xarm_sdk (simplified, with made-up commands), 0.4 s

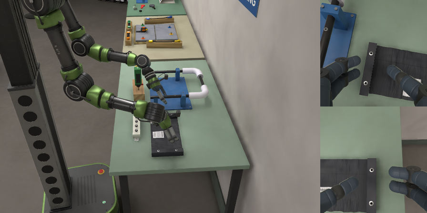R 547 -366 133, 45 -4 -89, -9 -100 0, 42, tips 0 -30 130, 12 29 131, -12 29 131. L 572 -63 148, 45 -4 -89, -9 -100 0, 42, tips 0 30 146, 12 -29 147, -12 -29 147. Base. Camera 241 -1391 1049, 18 80 -57, 97 -23 -1
right.set_servo_cartesian([547.1, -366.2, 133.4, -179.8, -27.0, -5.3])
right.set_gripper_position(283)
right.move_thumb(0.0, -29.9, 129.5)
right.move_index(11.5, 29.2, 130.9)
right.move_middle(-11.5, 29.2, 130.9)
left.set_servo_cartesian([571.9, -63.2, 147.7, -179.8, -27.0, -5.4])
left.set_gripper_position(280)
left.move_thumb(0.0, 30.0, 145.7)
left.move_index(11.5, -28.7, 146.7)
left.move_middle(-11.5, -28.7, 146.7)
base.move(0.0, 0.0, 0.0)

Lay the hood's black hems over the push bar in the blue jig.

right.set_servo_cartesian([521.6, -353.1, 68.3, -179.7, -26.8, -9.7])
right.move_thumb(0.0, -30.0, 129.5)
right.move_index(11.5, 29.3, 130.8)
right.move_middle(-11.5, 29.3, 130.8)
left.set_servo_cartesian([571.7, -54.9, 82.5, -179.7, -26.8, -10.3])
left.set_gripper_position(282)
left.move_thumb(0.0, 29.8, 146.0)
left.move_index(11.5, -29.0, 146.8)
left.move_middle(-11.5, -29.0, 146.8)
base.move(0.1, 0.2, 0.0)
